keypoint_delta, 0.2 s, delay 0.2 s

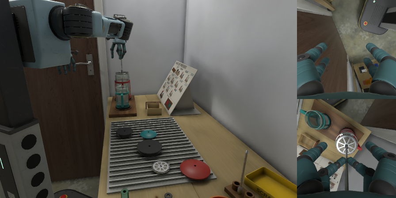R -195 124 1243, -6 100 -6, -64 0 77, 78, tips 19 -47 131, 19 47 131, -19 8 128, -19 -8 128. L -513 202 1179, 0 100 0, -17 0 -99, 80, tips 19 48 131, 19 -48 131, -19 -48 131, -19 48 131. Base. Camera 1201, 0 32 95, 100 1 0

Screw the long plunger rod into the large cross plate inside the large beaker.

R499509500503500496497501503t500501500i500500500m500486493r500513493 L500500500499500496501500504t500500500i500500500m500500500r500500500 B500500500
